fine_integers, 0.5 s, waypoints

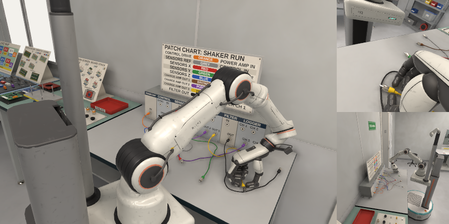R 529 -21 -3, -21 -19 -96, -76 65 4, 5, tips 24 48 154, 25 87 157, 9 62 105, -14 57 94, -30 55 84. Base. Camera -214 -496 705, 54 74 -41, 82 -58 3
52895,-2119,-266,12017,-26012,1172,525,2445,4790,15352,2493,8737,15666,906,6152,10525,-1382,5744,9364,-3046,5549,8421,0,0,0

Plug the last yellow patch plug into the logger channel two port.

52790,-2014,-403,12007,-26006,1127,0,2538,5325,15163,2646,8014,15359,906,6152,10275,-1382,5744,9114,-2946,5599,8172,6,6,2
